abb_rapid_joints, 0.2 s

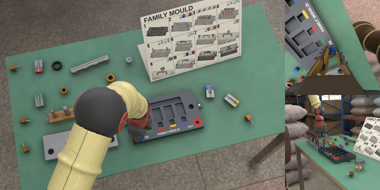R joints 58 17 42 101 0 20 80, 276 -389 56, 0 0 -100, -67 74 0, 23. Torso joints 284. Base. Camera -99 -149 1433, 33 -23 -91, -56 -83 1
MoveAbsJ [57.8,16.6,42.4,100.9,-0.4,20.0,80.4], vmax, fine, tool0;
g_MoveTo 23.0;
Set_torso [283.9];
Set_base [0.0,0.0,0.0];

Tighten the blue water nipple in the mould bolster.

MoveAbsJ [57.5,16.4,42.9,100.7,-1.6,19.8,110.8], vmax, fine, tool0;
g_MoveTo 14.2;
